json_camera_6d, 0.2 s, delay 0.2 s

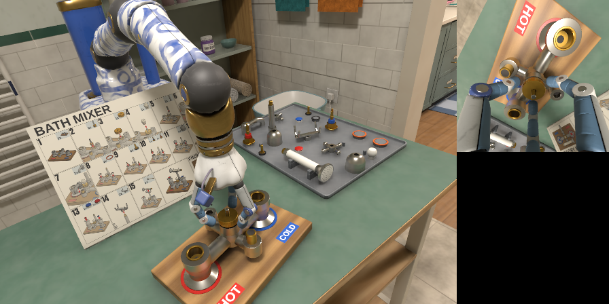R 0 119 559, 13 85 51, -73 -27 63, 50, tips 0 -32 146, 29 17 146, -28 17 146. Base. Camera 498, -13 -84 -52
{"arm": {"position": [0.000, 0.119, 0.559], "rotation": [-0.674, 0.459, -0.579, -0.727, -0.269, 0.632], "gripper": 0.050, "thumb": [0.000, -0.032, 0.146], "index": [0.029, 0.017, 0.146], "middle": [-0.028, 0.017, 0.146]}, "base": [0.000, 0.000, 0.000]}

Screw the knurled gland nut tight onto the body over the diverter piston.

{"arm": {"position": [0.000, 0.118, 0.558], "rotation": [0.004, 0.516, -0.856, -0.991, 0.117, 0.066], "gripper": 0.050, "thumb": [0.000, -0.032, 0.146], "index": [0.029, 0.017, 0.147], "middle": [-0.029, 0.016, 0.146]}, "base": [0.000, 0.000, 0.000]}
